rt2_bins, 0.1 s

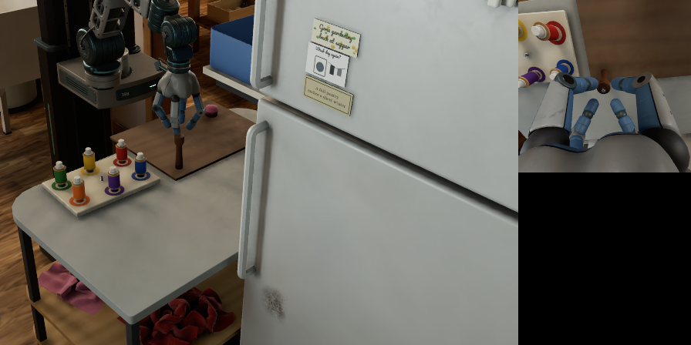R 601 -132 150, 0 0 -100, 76 65 0, 38, tips 0 -28 158, 29 0 158, 0 29 157, -29 0 157. Camera 1808 -1103 988, -57 62 -54, 70 71 7

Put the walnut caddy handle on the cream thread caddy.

0 130 127 122 128 128 128 194 128 128 128 128 128 128 128 128 128 128 128 128
